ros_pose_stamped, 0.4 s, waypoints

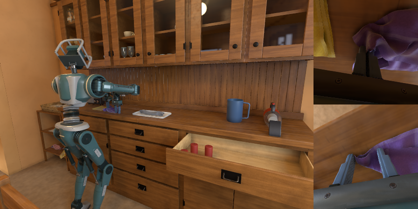R 405 -64 199, 0 1 -100, 16 99 1, 44. L 451 117 222, 0 0 -100, -13 -99 0, 3. Base. Camera -829 -1259 599, 84 50 -20, 51 -86 -3
right_pose: {position: {x: 0.4050, y: -0.0642, z: 0.1985}, orientation: {x: 0.080, y: 0.997, z: 0.005, w: 0.002}}
right_gripper: {position: 0.0437}
left_pose: {position: {x: 0.4508, y: 0.1172, z: 0.2220}, orientation: {x: 0.998, y: -0.067, z: 0.002, w: 0.002}}
left_gripper: {position: 0.0025}
base: {forward: 0.0000, left: 0.0000, turn_left: 0.000}

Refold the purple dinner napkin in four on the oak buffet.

right_pose: {position: {x: 0.4049, y: -0.0642, z: 0.1955}, orientation: {x: 0.081, y: 0.997, z: 0.004, w: 0.002}}
right_gripper: {position: 0.0370}
left_pose: {position: {x: 0.4509, y: 0.1172, z: 0.2218}, orientation: {x: 0.998, y: -0.067, z: 0.002, w: 0.002}}
left_gripper: {position: 0.0032}
base: {forward: 0.0000, left: 0.0001, turn_left: 0.000}
